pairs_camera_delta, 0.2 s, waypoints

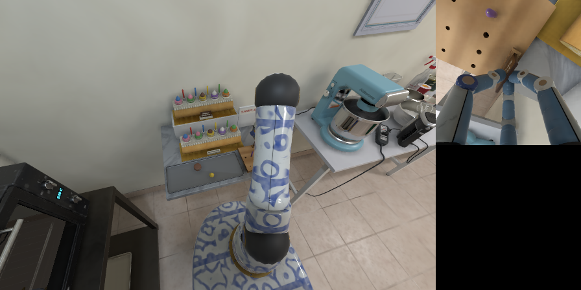R 219 -28 863, 0 63 77, -26 -75 61, 3, tips 0 -13 146, 6 4 146, -7 4 146. Base. Head -14 51. Camera 723, 0 -63 -78

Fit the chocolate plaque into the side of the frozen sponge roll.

position x=-8 y=-12 z=-17 grip=-3 thumb thumb_x=+0 thumb_y=+5 thumb_z=-2 index index_x=-6 index_y=-4 index_z=-3 middle middle_x=+6 middle_y=-5 middle_z=-4 | head pan=+0.2 tilt=-0.1
